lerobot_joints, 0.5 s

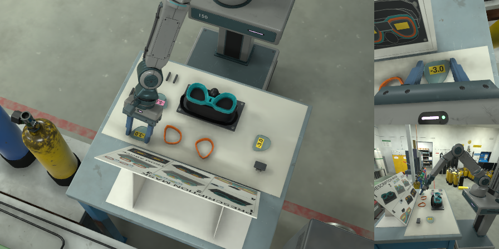R joints 5 43 -6 102 56 8 121, 689 -91 16, 52 -3 -85, -6 -100 0, 55. Torso joints 517. Camera 1158 271 1288, -40 -16 -90, -37 93 -1
{"j1.pos": 4.7, "j2.pos": 42.7, "j3.pos": -6.1, "j4.pos": 101.8, "j5.pos": 56.1, "j6.pos": 7.7, "j7.pos": 121.2, "grip.pos": 50, "t1.pos": 516.6}

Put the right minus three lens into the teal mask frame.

{"j1.pos": 3.4, "j2.pos": 33.0, "j3.pos": -3.8, "j4.pos": 110.0, "j5.pos": 58.0, "j6.pos": 3.8, "j7.pos": 120.9, "grip.pos": 47, "t1.pos": 516.6}
